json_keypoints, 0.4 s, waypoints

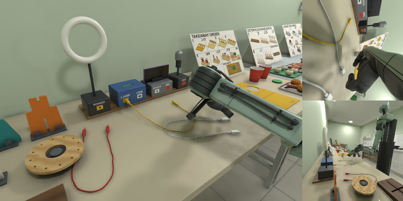R 544 -65 42, -34 -66 -67, 89 -45 0, 16, tips 22 31 128, 23 81 130, 8 53 90, -13 49 80. Camera 228 492 378, 74 -50 -45, -57 -82 -1
{"arm": {"points": [584.2, 13.8, 123.0, 527.6, -57.0, 42.3, 560.0, -73.6, 42.3], "thumb": [21.9, 31.4, 128.5], "index": [23.1, 81.2, 130.3], "middle": [8.2, 52.7, 89.5], "ring": [-13.2, 48.5, 79.8]}}

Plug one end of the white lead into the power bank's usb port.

{"arm": {"points": [581.9, 8.6, 117.8, 521.7, -60.5, 38.2, 553.1, -78.4, 38.2], "thumb": [21.9, 31.3, 128.5], "middle": [8.2, 52.7, 89.6], "ring": [-13.1, 48.7, 80.1]}}
